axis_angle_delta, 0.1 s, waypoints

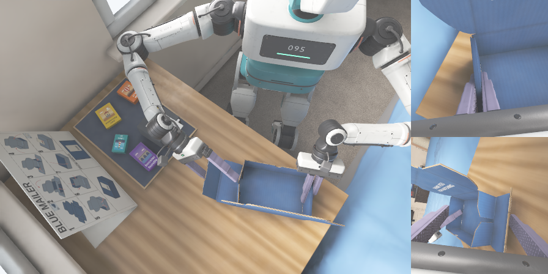R 532 -146 104, 34 79 -51, 0 -54 -84, 128. L 525 143 25, 62 1 -78, 1 -100 -1, 9. Base. Camera 712 -121 932, -35 -12 -93, -21 98 -5

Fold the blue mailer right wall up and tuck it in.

right position: -0.1 0.4 1.6; rotation: 0.80 -0.59 0.11 0.1
left position: 0.1 -0.1 -0.1; rotation: 0.75 0.37 0.55 0.7; gripper: 0.6
base: 0.0 0.0 0.0
